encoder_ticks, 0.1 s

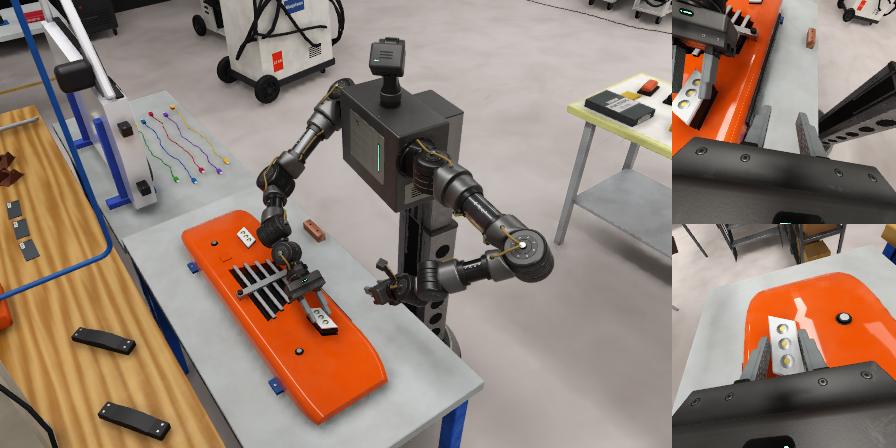R joints 59 -10 -79 66 -41 -2 -131, 449 290 112, -10 83 -55, 99 12 0, 39. L joints 87 95 -118 133 -32 22 -139, 282 313 167, 10 -80 -59, -99 -13 0, 36. Torso joints 813. Base. Camera 850 1315 1344, -32 -71 -63, -89 45 -4
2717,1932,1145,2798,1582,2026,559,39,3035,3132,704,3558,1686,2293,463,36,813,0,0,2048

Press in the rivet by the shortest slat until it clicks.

2716,1933,1144,2799,1583,2025,559,0,3035,3132,704,3558,1686,2293,463,36,813,0,0,2048
